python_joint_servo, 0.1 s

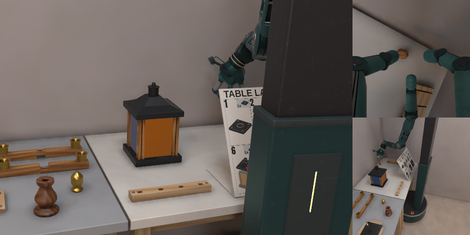R joints 14 16 71 36 -76 53, 565 -65 900, 49 -16 -85, 6 -97 22, 44, tips 0 -30 152, 26 15 152, -26 15 152. Torso joints 845. Base. Camera -1012 539 1350, 92 -24 -31, -23 -97 5
arm.servo_j([0.251, 0.279, 1.241, 0.629, -1.326, 0.925])
arm.gripper.move(0.044)
arm.move_thumb(0.000, -0.030, 0.152)
arm.move_index(0.026, 0.015, 0.152)
arm.move_middle(-0.026, 0.015, 0.152)
torso.move(0.845)
base.move(0.000, 0.000, 0.000)

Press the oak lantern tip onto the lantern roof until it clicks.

arm.servo_j([0.267, 0.356, 1.083, 0.604, -1.263, 0.885])
arm.gripper.move(0.043)
arm.move_thumb(0.000, -0.029, 0.152)
arm.move_middle(-0.027, 0.015, 0.152)
